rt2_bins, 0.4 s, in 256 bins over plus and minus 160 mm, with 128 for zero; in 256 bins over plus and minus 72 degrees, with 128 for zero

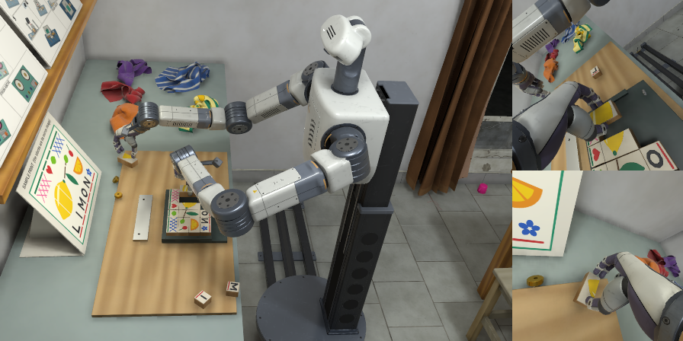R 734 -310 862, 0 0 -100, 81 -59 0, 47, tips 15 16 124, 23 78 125, 6 78 125, -10 40 66, -22 40 59. L 495 -75 887, -1 0 -100, 0 100 0, 32, tips 15 -22 125, 24 -69 126, 7 -69 126, -10 -43 57, -22 -41 51. Base. Camera 471 1316 2029, -11 -79 -61, -99 8 7

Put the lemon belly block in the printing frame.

0 128 128 128 128 128 128 129 128 128 128 128 128 128 128 128 128 128 128 128 128 128 128 128 126 125 128 128 126 209 128 132 129 128 127 128 127 127 128 128 129 131 128 129 131 128 128 128
